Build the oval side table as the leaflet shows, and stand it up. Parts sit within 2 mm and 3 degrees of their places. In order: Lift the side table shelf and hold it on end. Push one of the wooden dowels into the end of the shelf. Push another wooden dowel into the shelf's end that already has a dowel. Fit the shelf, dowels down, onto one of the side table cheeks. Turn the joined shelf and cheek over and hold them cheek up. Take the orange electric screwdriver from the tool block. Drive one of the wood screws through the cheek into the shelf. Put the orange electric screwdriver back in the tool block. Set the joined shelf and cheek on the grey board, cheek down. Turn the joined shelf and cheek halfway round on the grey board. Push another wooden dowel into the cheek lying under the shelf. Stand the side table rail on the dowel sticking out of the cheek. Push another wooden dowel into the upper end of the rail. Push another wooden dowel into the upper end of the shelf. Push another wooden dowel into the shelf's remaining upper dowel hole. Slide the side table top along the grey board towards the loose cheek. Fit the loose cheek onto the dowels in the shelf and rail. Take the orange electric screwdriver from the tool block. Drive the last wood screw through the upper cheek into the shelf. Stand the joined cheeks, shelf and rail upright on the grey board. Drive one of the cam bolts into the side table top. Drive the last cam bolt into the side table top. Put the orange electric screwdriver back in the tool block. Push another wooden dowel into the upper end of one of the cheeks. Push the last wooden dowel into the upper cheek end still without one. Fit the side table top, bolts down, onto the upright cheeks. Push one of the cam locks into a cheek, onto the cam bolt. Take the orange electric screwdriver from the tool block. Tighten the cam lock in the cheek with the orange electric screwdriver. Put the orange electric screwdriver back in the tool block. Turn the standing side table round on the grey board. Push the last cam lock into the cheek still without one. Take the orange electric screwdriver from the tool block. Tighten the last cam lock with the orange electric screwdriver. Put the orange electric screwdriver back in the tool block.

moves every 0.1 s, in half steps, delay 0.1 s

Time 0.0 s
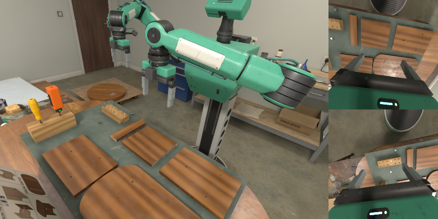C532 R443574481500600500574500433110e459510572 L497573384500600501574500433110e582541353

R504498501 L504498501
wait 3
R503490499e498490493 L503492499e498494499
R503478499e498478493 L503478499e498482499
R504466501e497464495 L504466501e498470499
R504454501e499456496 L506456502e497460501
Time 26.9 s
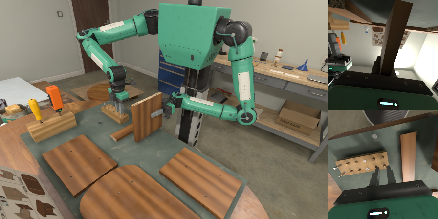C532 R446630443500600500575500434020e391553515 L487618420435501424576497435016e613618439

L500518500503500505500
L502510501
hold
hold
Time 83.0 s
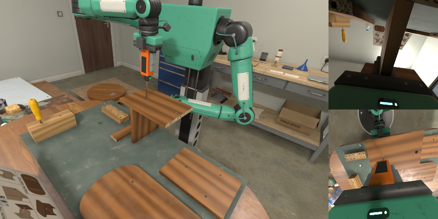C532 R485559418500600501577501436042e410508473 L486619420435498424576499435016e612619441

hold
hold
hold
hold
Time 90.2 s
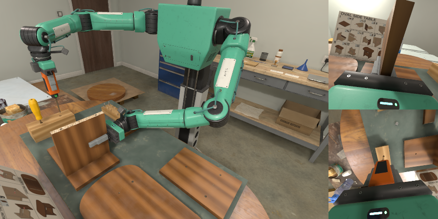C532 R376590427500600501575500434042e386528520 L434618368435502424424501565016e556588392

hold
hold
hold
hold
R506492502
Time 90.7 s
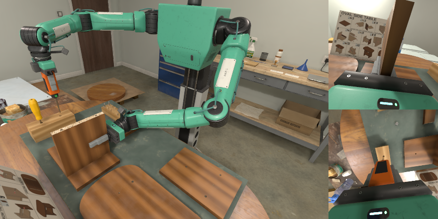C532 R376590427500600501575501434042e386528520 L434618368435502424424501565016e556588392

hold
hold
hold
L504494501
hold
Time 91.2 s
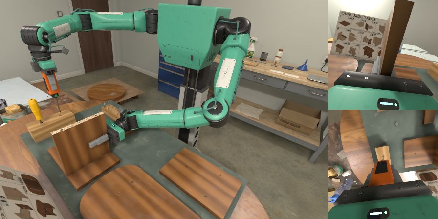C532 R376590427500600501575500434042e386528520 L434618368435502424424501565016e556588392

R506494502
hold
R504496501 L504496501500500500524
R500498500497500501500
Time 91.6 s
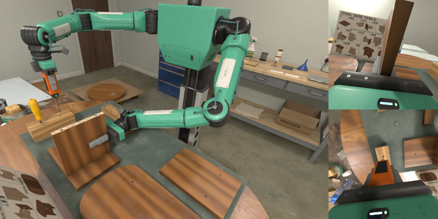C532 R376590427500600501575500434042e386528520 L434618368435503424424501565024e556588392

R500504500 L510498509
R500510500 L524500524
R503514499 L538500539
R504518499 L552498554499500502500
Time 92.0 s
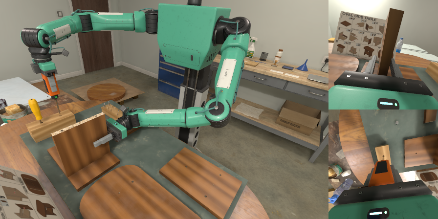C532 R375594427500600500575500434042e386529520 L439618375435502424424501565040e560590392

R504528501 L562496564498500499500
R504540501 L573496561494500494500e543510497
R504546501 L582496553487500488500e550502489
R504542501 L593498536479500479500e560494482
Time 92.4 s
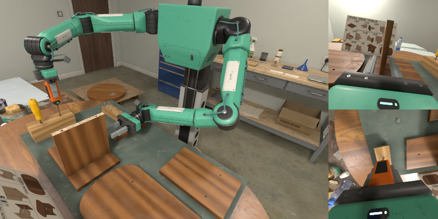C532 R375604427500600500576500435042e387533519 L455617388435502424425511565040e570592391

R502534501 L603500525472500470500e568486478
R504524501 L609498520469500467500e571480476
R504518501500500500522 L610498518467500466500e570478478
L610498518467500464500e569476480
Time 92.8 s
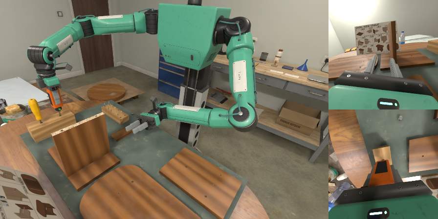C532 R375609427500600500576500435054e387536518 L478617392435501424433544559040e586589387

R504492501 L608498518467500464500e569474482
R503476503 L608498518467500464500e567474486
R501458503 L608498518467500464500e568474490
R502436501 L607498519467500464500e568472492
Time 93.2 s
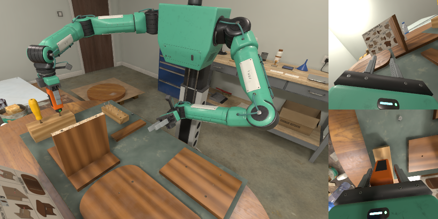C532 R375605427500600500576500435064e387534519 L499617396435501424447570547040e602583384

R504424501 L607500519467500464500e566472496
R501422503 L610500518467500464500e567470500
R501432503 L610498518467500464500
R502450501 L607498519467500466500e586474519
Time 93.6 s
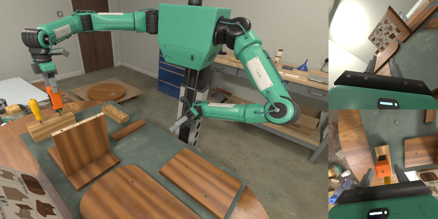C532 R375588427500600500576500434064e386528520 L525617401435501424472593525040e617576384

R508464494 L605500519467500466500e588476526
R521470481 L601500520469500467500e583470524
R539474464 L589498516474500471500e575470528
R556482442 L567498513479500479500e556476522
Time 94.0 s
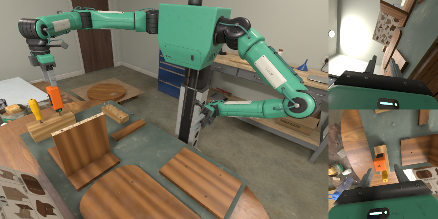C532 R380582422500600500575500434064e387525516 L544617405435501424494600506040e636570390

R569492428 L544498508485500487500
R576500421500502500500 L520500502494500494500
R576506421500502500488 L506500502
R575510423
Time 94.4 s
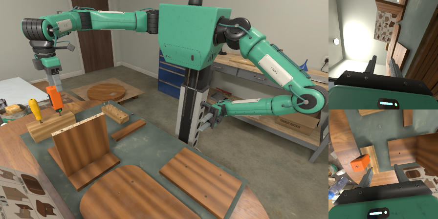C532 R396582405500600500575500434054e392525499 L549617405434500425500600500040e640568391

R574508425499500502487
R576508426
R575508423498500499500
R575508423
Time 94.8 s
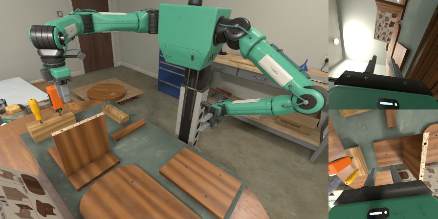C532 R414585386500600500575500434041e402527481 L550617405434500425500600500040e640568391

R574508425
R571508428
R562506436
R547502452
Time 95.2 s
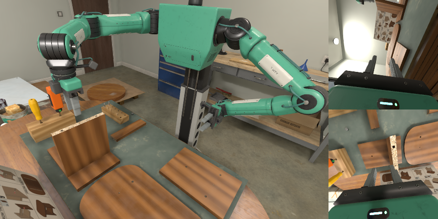C532 R429587370500600500575500434041e416528464 L550617405434500424500600500040e640568391

R528498471
R511498491
R502498501
hold
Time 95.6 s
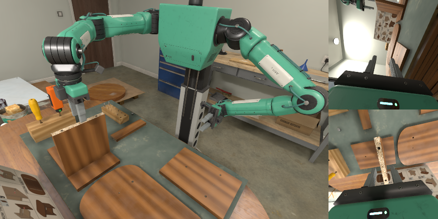C532 R432587367500600500575500434041e421528461 L549617405434500425500600500040e640568391

hold
hold
hold
R498498506 L499500504
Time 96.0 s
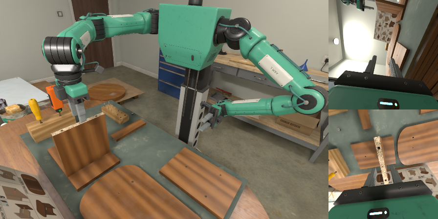C532 R432587367500600500575500434041e421528460 L550617405434500425500600500040e640568391

R496498505
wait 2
L499498502
R501500504
R499516504
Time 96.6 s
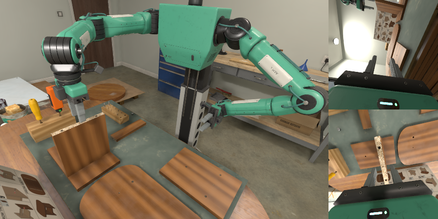C532 R432587367500600500575500434041e420528461 L549617405434500425500600500040e640568391

R499536504
R501550504
R501558504
R501556504500500500500
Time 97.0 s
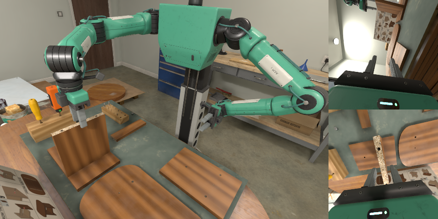C532 R432598367500600500575500434041e421534460 L549617405434500425500600500040e640568391

R499546504
R499526504
R499506504500500500460
hold
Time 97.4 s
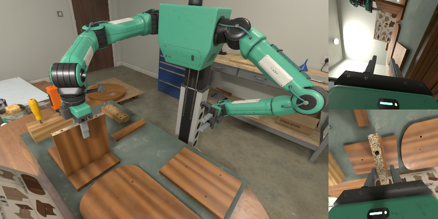C532 R431604367500600500575500434039e422537460 L549617405434500425500600500040e640568391

R501498503
hold
hold
R501484504
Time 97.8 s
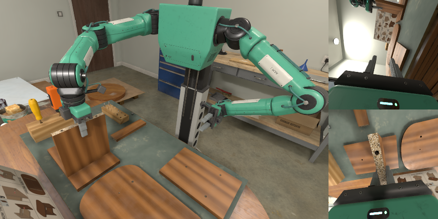C532 R431604367500600500575500434016e422537460 L549617405434500425500600500040e640568391

R501466504
R495454503499514502500
R489450501499532502500
R484462499499546502500
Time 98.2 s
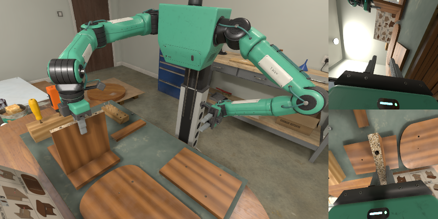C532 R431599367500600500569500428016e421534460 L549617405434500425500600500040e640568391

R480482498501554503500
R478494497501558503500
R478494497501560503500
R479492502501558503500
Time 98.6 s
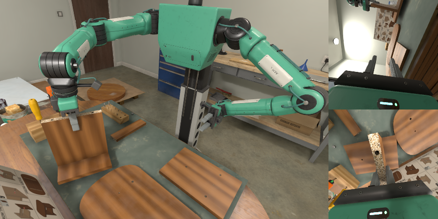C532 R426596365500600500533500406016e423533459 L549617405434500425500600500040e640568391

R479490506501558503500
R476490509501558503500
R474492510501558503500
R473492512502560501500
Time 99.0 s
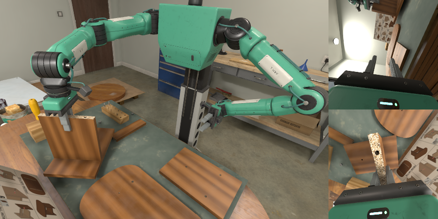C532 R420596366499600500482500402016e422533460 L549617405434500425500600500040e640568391

R472492514502560501500
R473492519502560501500
R476492522502558501500
R480492523502558501500
